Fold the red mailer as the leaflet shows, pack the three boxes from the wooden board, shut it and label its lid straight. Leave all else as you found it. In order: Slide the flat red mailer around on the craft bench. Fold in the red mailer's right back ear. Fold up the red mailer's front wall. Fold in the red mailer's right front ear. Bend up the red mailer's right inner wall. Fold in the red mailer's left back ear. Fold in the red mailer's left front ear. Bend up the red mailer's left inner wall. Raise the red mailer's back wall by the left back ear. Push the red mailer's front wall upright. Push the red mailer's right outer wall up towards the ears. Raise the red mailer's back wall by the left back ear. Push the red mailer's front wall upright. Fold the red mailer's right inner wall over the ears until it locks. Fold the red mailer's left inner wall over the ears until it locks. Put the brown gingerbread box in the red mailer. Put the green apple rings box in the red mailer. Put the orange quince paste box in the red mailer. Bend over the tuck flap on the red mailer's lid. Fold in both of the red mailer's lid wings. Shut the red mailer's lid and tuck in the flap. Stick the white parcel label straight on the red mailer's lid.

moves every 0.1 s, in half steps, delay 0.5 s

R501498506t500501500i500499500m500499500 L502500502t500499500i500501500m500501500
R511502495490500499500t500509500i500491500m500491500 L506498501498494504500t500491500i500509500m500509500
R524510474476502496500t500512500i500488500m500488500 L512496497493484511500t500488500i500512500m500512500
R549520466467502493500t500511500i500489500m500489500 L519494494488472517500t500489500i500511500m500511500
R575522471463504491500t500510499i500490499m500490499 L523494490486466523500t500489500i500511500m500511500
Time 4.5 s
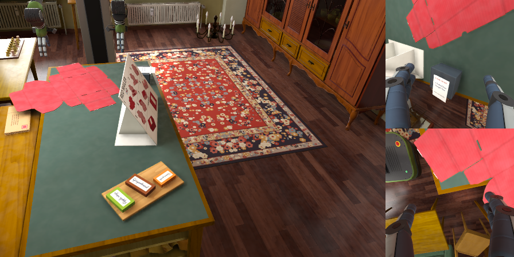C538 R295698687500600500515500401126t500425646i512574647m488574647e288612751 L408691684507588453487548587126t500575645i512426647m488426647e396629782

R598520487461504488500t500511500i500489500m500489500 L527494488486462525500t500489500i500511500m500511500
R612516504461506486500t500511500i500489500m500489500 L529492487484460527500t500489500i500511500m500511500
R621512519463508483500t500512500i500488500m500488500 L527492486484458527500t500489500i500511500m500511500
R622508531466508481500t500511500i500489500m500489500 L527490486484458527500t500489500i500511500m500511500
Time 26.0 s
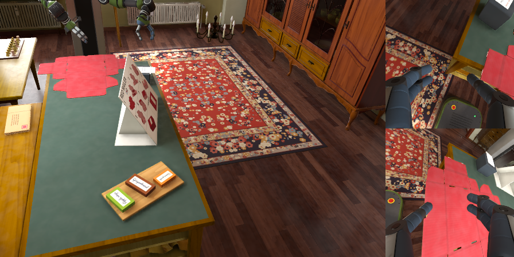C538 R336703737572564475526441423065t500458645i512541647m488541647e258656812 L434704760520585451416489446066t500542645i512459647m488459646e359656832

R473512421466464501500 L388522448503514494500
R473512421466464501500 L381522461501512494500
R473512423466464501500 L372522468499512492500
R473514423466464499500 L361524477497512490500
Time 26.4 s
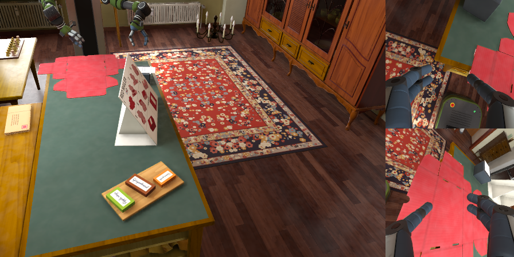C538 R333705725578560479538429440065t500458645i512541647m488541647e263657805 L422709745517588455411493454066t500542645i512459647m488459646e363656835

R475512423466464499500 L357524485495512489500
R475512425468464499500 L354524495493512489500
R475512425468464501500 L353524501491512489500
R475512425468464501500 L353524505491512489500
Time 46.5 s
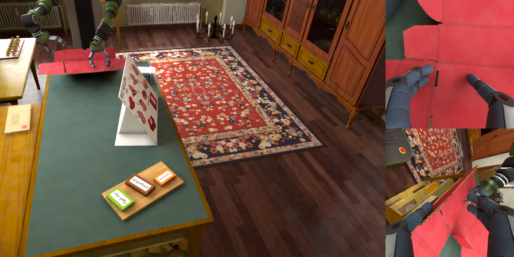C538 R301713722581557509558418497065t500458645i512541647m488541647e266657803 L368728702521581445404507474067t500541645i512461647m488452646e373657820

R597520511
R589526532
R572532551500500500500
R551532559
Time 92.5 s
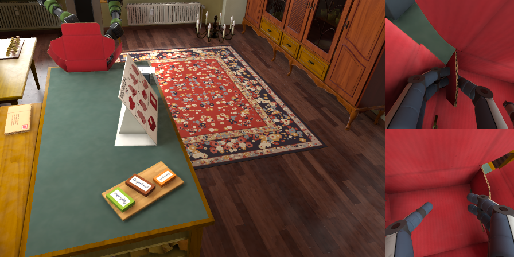C538 R338716707502574433402488485066t500458645i512540647m488542646e260657803 L377723703506575434407481470000t500507644i512494644m488493646e373657824

R509460595489454507500
R508466591489454505500
R511490579488454505500
R515516560488456505500
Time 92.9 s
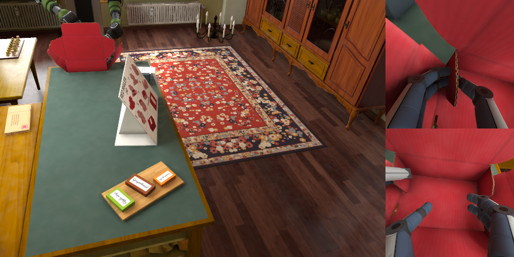C538 R340714718515570430408484464066t500458645i512540647m488542646e254656808 L377723703506575434407481470000t500507644i512494644m488493646e373657824

R519548530488464505500
R520568504490472503500
R515560489
R509538489496492500500
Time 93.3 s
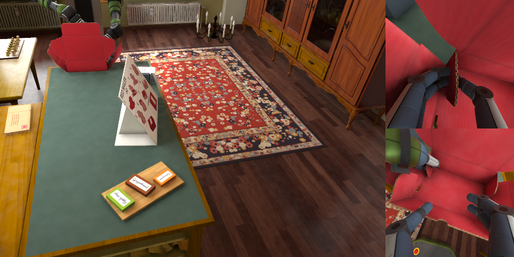C538 R342708733530566431420478444066t500458645i512540647m488542646e245653814 L377723703506575434407481470000t500507644i512494644m488493646e373657824

hold
hold
hold
hold
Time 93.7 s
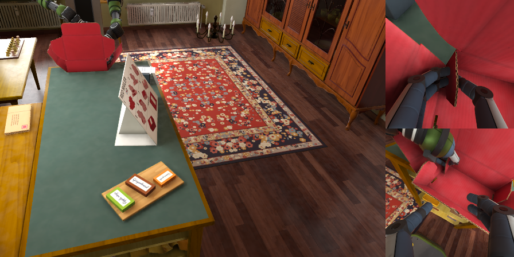C538 R345712740542563435434472430066t500458645i512540647m488542646e243653814 L377723703506575434407481470000t500507644i512494644m488493646e373657824

R506502482
R511502467500504500500
R514498459
R514492461
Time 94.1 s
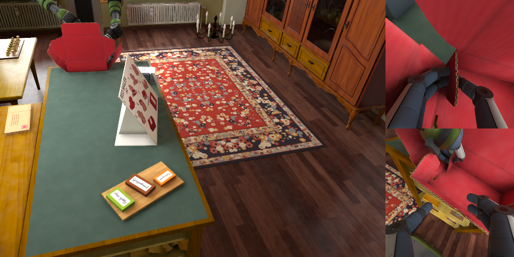C538 R346717739545561435437470428066t500458645i512540647m488542646e245653813 L377723703506575434407481470000t500507644i512494644m488493646e373657824

R511486465
R511484467
R511484467
R511486465
R513488465
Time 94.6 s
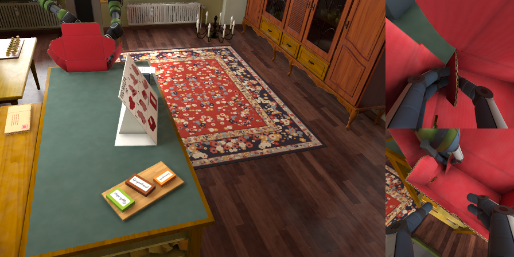C538 R347717735544561434436470429066t500458645i512540647m488542646e248654812 L377723703506575434407481470000t500507644i512494644m488493646e373657824

R511490467
R508494475
hold
hold
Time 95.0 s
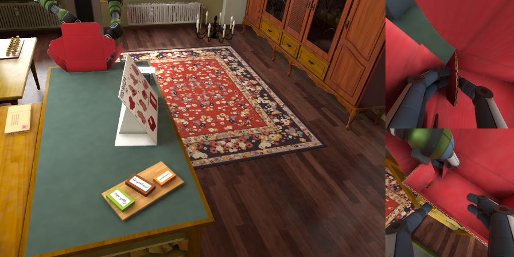C538 R348715731544561434436470430066t500458645i512540647m488542646e251655811 L377723703506575434407481470000t500507644i512494644m488493646e373657824

hold
hold
L496524502496504498500
Rt500501500 L494524501486506495500
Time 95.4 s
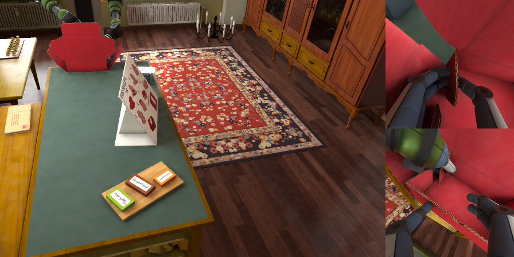C538 R350713725544561434436470429066t500457645i512540647m488542646e254656808 L377723703506575434407481470000t500507644i512494644m488493646e373657824

L494526501477508492500
L494526501469508489500
L494526503469508489500
L496526504471506489500
Rt500502500 L496524504481504492500
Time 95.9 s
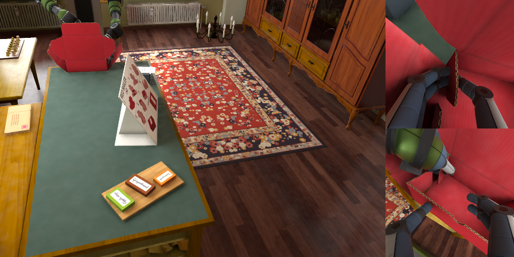C538 R350713725544561434436470429067t500457645i512540647m488542646e254656808 L377723703506575434407481470000t500507644i512494644m488493646e373657824

L498524502
hold
hold
Lm500522490
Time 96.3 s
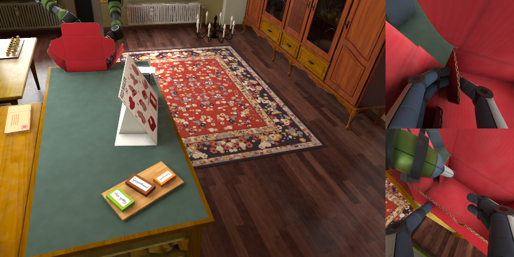C538 R350713725544561434436470430066t500457645i512540647m488542646e254656808 L376723702507563423405482476000t500507644i512493645m488494645e373657826

hold
hold
hold
hold
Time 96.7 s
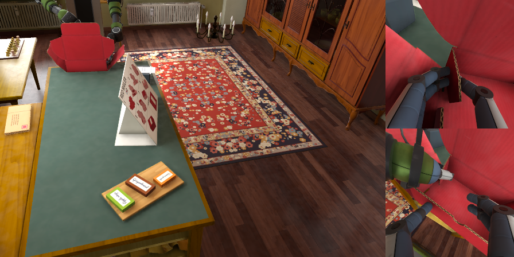C538 R350713725544561434436470430066t500458645i512540647m488542646e254656808 L376724702508557418404483479000t500508644i512493645m488494644e373657827

R503502494
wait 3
L498522502496502500500
L498522502494502499500
Rt500501501
hold
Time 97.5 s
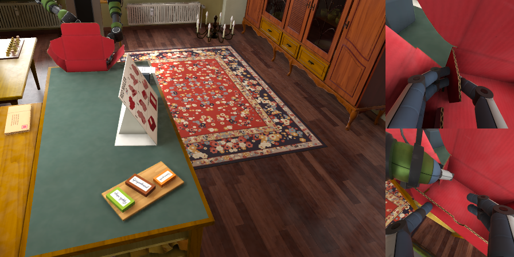C538 R350713725544561434436470429066t500458645i512540647m488542646e255656808 L376724702508557418404484479000t500508644i512493645m488494644e373657827

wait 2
R497492512t500502500
R487482529
R463476553
R438480567500500498500t500500499
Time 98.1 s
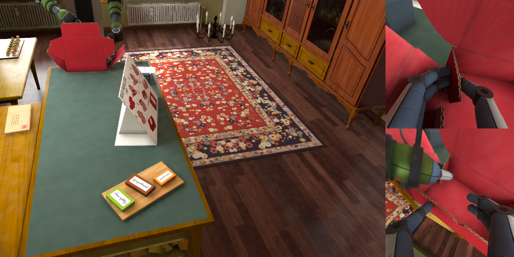C538 R350713725544561434436470429066t500458646i512540647m488542646e255656808 L376724702508556418404484479000t500508644i512493645m488494644e373657827

R418514567501498492500t500499499
R408554558501494486500
R408596540500492482500
R412620522500490478500t500499500 L498524502
R416630500500490476500
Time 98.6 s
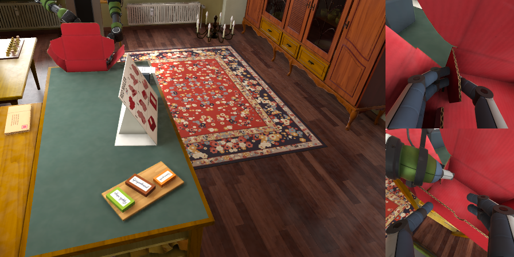C538 R349711728544561434436470430065t500459646i512540647m488542646e251655810 L376724702508556418404484479000t500508644i512493645m488494644e373657827

R415624480501488472500
R411602458499488472500
R405572441498490474500
R396528424496494478500
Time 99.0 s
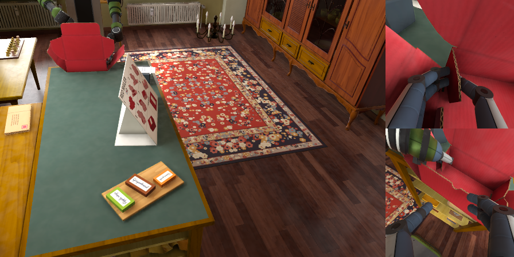C538 R335716738549559436436474428065t500458645i512540647m488542646e244651823 L376724702508556418404484479000t500508644i512493645m488494644e373657827

R391488418497496484500
R389450418497498490500
R392424424497500494500
R398406432494504497500
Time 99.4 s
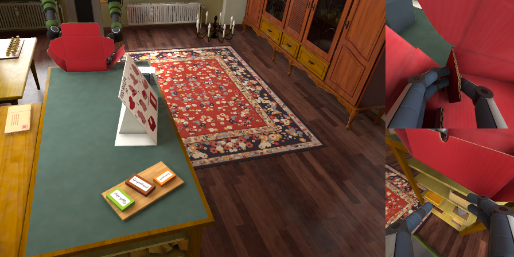C538 R320737737562551440438484423066t500458645i512540647m488542646e263654821 L376724702508556418404484479000t500508644i512493645m488494644e373657827

R401396441494506499500
R402390451494506501500
R405390459494508501500
R415400460494508501500
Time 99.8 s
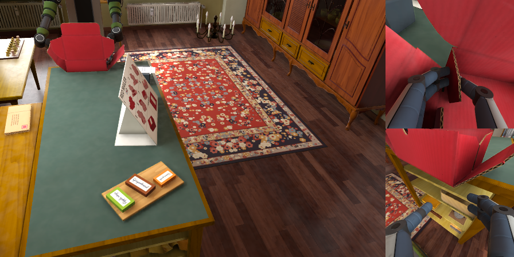C538 R306736726568543440438489422066t500458645i512540647m488542646e269656811 L376724702508556418404484479000t500508644i512493645m488494644e373657827

R434416452496508500500
R466442433
R498466415
R521484403500502500500
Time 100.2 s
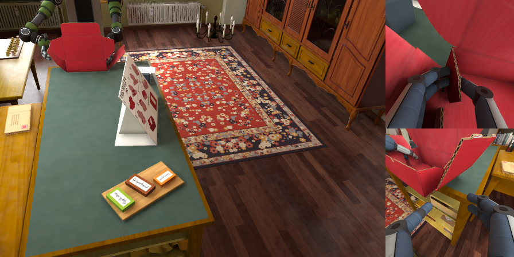C538 R288719716567540437436487424066t500458645i512540647m488542646e272657807 L376724702508556418404484479000t500508644i512493645m488494644e373657827

R537490403502504498500
R551484422508508497500
R567474448516514495500
R582468477523518492500
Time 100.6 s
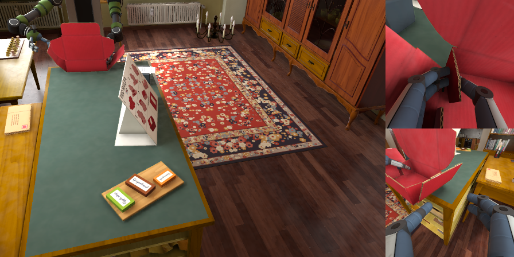C538 R278707710565539434434486427066t500458645i512540647m488542646e271657805 L376724702508556418404484479000t500508644i512493645m488494644e373657827

R592468500527522490500
R599474515529524489500
R600484523531526487500
R596496525534528483500
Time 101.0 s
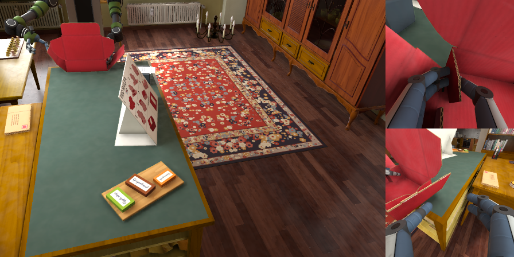C538 R282704696564539433432487428066t500458645i512540647m488542646e266657796 L376724702508556418404484479000t500508644i512493645m488494644e373657827

R586508522534532481500t500496500
R573518519534534481500t500496500
R563526516534536479500
R557534513534536481500
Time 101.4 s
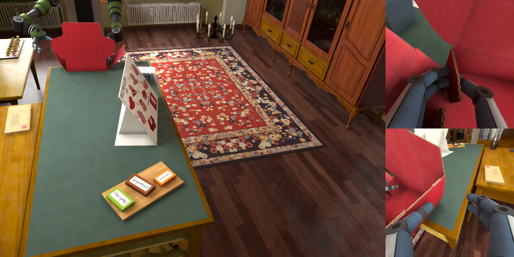C538 R295699693558545432424499434063t500461645i512540647m488542646e268657802 L377723702508556418404484479000t500507644i512492645m488494644e373657827

R553544509534536481500t500493501
R556554499534538485500t500489501
R559566491533540489500t500483502
R560574485530538499500t500477503
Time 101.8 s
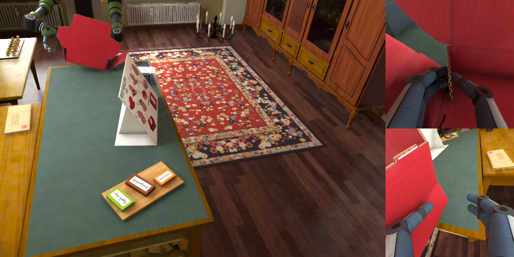C538 R309699697552552433416517449064t500460645i512540647m488542646e267656810 L377723702508554416404483480000t500506644i512491646m488495644e373657827

R556574483526534506500t500471503
R545560486t500464503
R537544491t500461501 L475526508i500536484m500528486
Rt500459499
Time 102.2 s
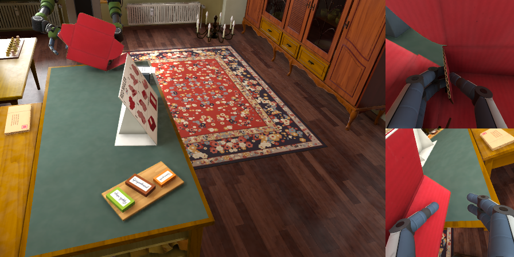C538 R315703699546558433412535469052t500472643i512540647m488542646e265656813 L377723702509554416403484479000t500505643i512488647m488495644e373657826

R528528499507504513500t500457498
Rt500455497
Rt500453496
hold
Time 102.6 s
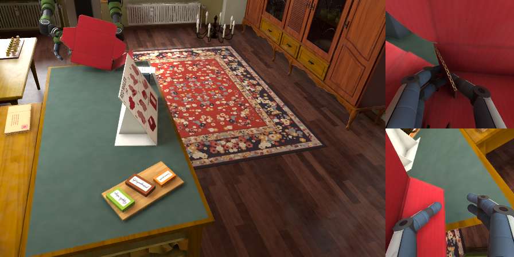C538 R319711697538565434410542490049t500475644i512540647m488542646e263656811 L380723702510554416404485479002t500501642i512478649m488487648e373657826

hold
R528518505
R528518505503500512500
hold
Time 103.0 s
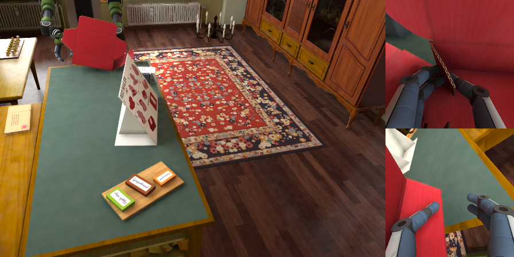C538 R320712696537565434410543492052t500472644i512540647m488542646e263656810 L380724702510555417403485479003t500500642i512474650m488485649e373657826

hold
hold
hold
hold
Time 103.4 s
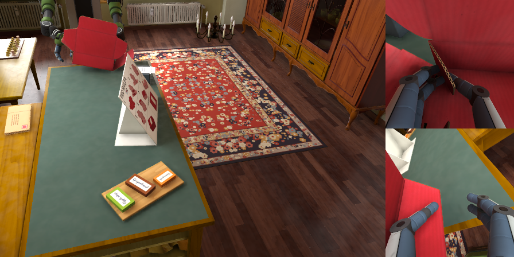C538 R320713696536566434410543493054t500470644i512540647m488542646e263656810 L380724702509556418403485479004t500499642i512474650m488484649e373657826

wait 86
R524518502
R512520501
R498524500
R484522499501496512500
R474520500499494512500
R466514499493488511500
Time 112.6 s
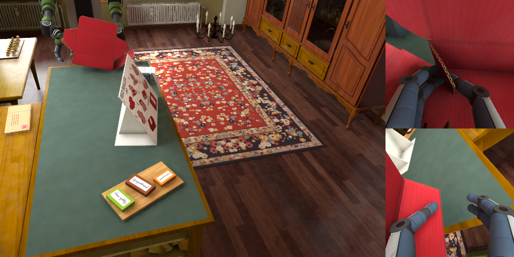C538 R320713696536566434410543494054t500469644i512540647m488542646e263656810 L380724702509556418403485479004t500499642i512473650m488484649e373657826

R460510498487482513500
R456504498476476516500
R454500500470470517500t500475495
R452496500466466519500t500480496
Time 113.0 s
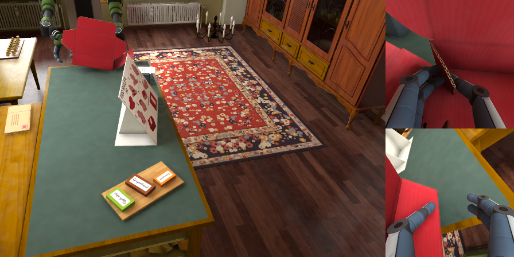C538 R316715696534567434409540493063t500460645i512540647m488542646e263656810 L379724702510556418403485479003t500499642i512475650m488484649e373657827

R452496502466464519500t500487497
R450494501466464519500t500493498 Lt500479486m500530484
R446494499466464519500t500502500
R444494499464464517500t500508502
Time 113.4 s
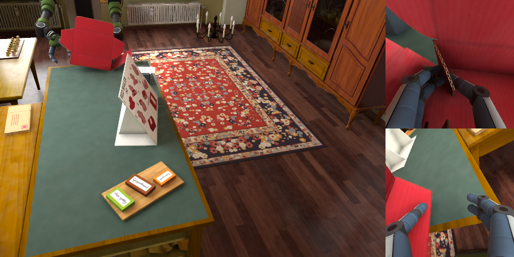C538 R309715695537563431408533481080t500444645i512540647m488542646e265656811 L377724702509557418403485479000t500500642i512479650m488487648e373657827

R444494499464464517500t500512502
R446494499466466517500t500514502
R446492497466466517500t500515501
R446492499466466517500t500512501
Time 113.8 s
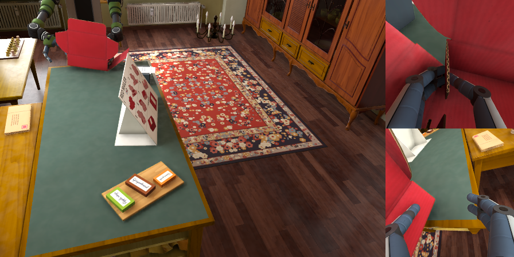C538 R302714696544555429410521461090t500434643i512540647m488542646e267656809 L376725703508558419403485479000t500500641i512486649m488486648e373657827

R446492499466466517500
R450494499468468515500t500504500
R456494498473472514500
R472496499
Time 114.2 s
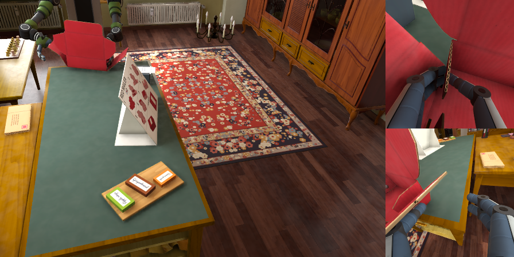C538 R294713696553545428418504442076t500448645i512540647m488542646e268657804 L376725703509558419403486479000t500500641i512487649m488486648e373657827

R484498499491490505500
hold
hold
hold
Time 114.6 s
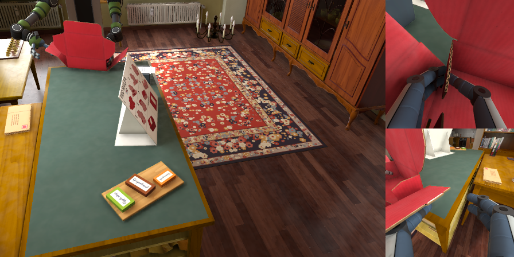C538 R286711696562538431431485430067t500457646i512540647m488542646e267657798 L376725703509558419403486479000t500500641i512488648m488486648e373657827

hold
hold
hold
R504500500
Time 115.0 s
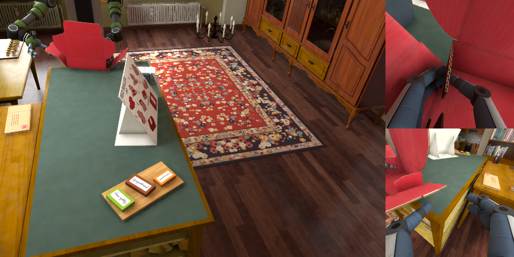C538 R283711696565536433436479426066t500458645i512540647m488542646e266657795 L376725703509558419403486479000t500500641i512488648m488486648e373657827

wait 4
R478476500502500504500
R458452502505502507500
R454426502509502511500
R473418506511504513500
R519422512513504515500
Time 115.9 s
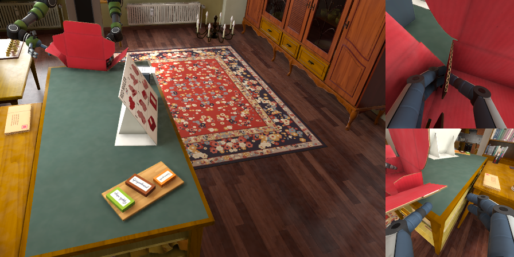C538 R283711696565536433436479426066t500458645i512540647m488542646e266657795 L376725703509558419403486479000t500500641i512488648m488486648e373657827

R567434518515506515500
R606448528513506513500
R629462536513506511500
R636476547509506509500
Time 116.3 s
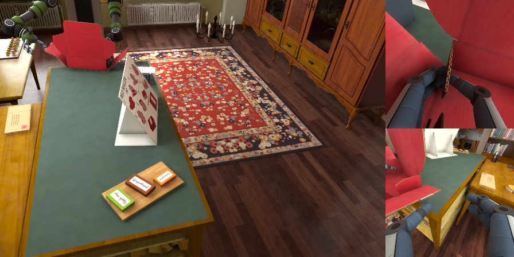C538 R277704696563540434436479426066t500458645i512540647m488542646e266657796 L376725703509558419403486479000t500500641i512488648m488486648e373657827

R638488553507506509500
R635496563505506509500
R632504568505506509500
R627510578503506506500 L498512500496504502500
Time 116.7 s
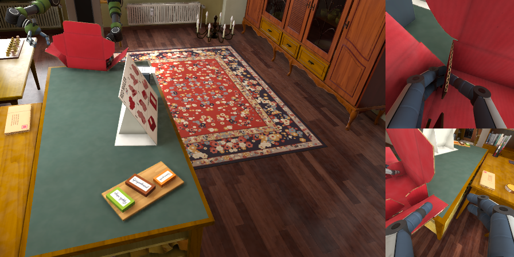C538 R289693700557551435435479427066t500458645i512540647m488542646e269657806 L376725703509558419403486479000t500500641i512488648m488486648e373657827

R623516584503506506500 L498512500504508498500
R616524591501506506500 L498510498512512497500
R612532595501508506500 L498508496520512496500
R606544596499510506500 L498504496525512494500
